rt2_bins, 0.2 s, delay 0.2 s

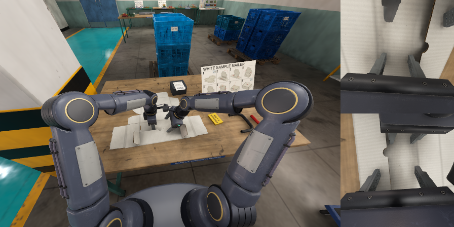R 472 -52 45, 19 45 -87, 97 3 23, 78. L 497 37 15, 0 0 -100, -100 -3 0, 49. Base. Camera 48 -11 592, 68 -9 -73, -13 -99 0

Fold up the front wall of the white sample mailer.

0 118 127 144 128 128 128 77 128 128 128 128 128 128 141 128 128 128
